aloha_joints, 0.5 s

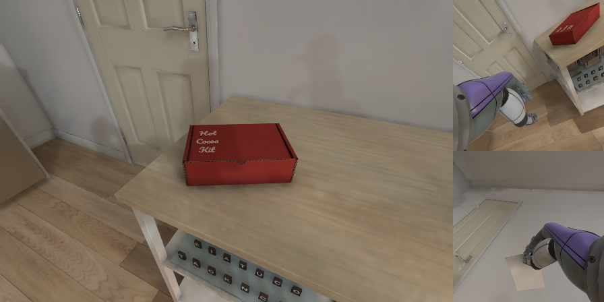R joints 155 88 -69 126 64 -33 48, 504 -262 1209, 87 33 -37, 35 10 93, 0, tips 15 43 123, 20 54 124, 4 52 125, -13 51 121. L joints 105 130 -66 115 125 -50 -30, 339 498 873, 9 -2 -100, -98 18 -9, 31, tips 15 -24 124, 21 -70 125, 4 -70 125, -13 -71 122. Torso joints 210. Base. Camera 230 12 1104, 80 11 -60, 13 -99 0
[1.835, 2.272, -1.158, 2.015, 2.188, -0.866, -0.519, 0.32, 0.015, -0.024, 0.124, 0.021, -0.070, 0.125, 0.004, -0.070, 0.125, -0.013, -0.071, 0.122, 2.711, 1.538, -1.210, 2.194, 1.109, -0.568, 0.837, 0.00, 0.015, 0.043, 0.123, 0.020, 0.054, 0.124, 0.004, 0.052, 0.125, -0.013, 0.051, 0.121, 0.210, 0.000, 0.000, 0.000]

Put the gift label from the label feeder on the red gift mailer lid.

[1.834, 2.272, -1.157, 2.016, 2.187, -0.866, -0.517, 0.32, 0.015, -0.024, 0.125, 0.021, -0.069, 0.125, 0.004, -0.070, 0.125, -0.013, -0.071, 0.122, 2.710, 1.539, -1.211, 2.194, 1.110, -0.567, 0.836, 0.00, 0.017, 0.049, 0.121, 0.021, 0.050, 0.123, 0.005, 0.049, 0.123, -0.012, 0.052, 0.121, 0.210, 0.003, 0.044, 0.008]
